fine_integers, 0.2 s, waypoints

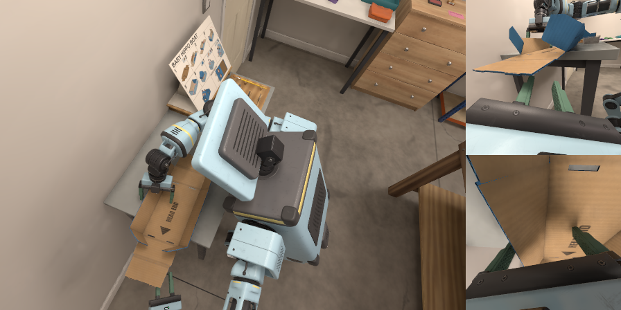R 500 172 889, -4 43 -90, -95 -30 -10, 110. L 338 421 819, 50 -86 4, -81 -49 -33, 36. Base. Camera 189 401 1881, 8 -49 -87, -93 -35 12
49979,17170,88864,-22594,16118,4116,10995,33764,42134,81892,14571,-12056,18417,3600,0,0,0

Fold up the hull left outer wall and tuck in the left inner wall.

49895,17076,87871,-22609,16098,4101,10995,33794,42161,81910,14591,-12044,18414,3600,10,-1,-1
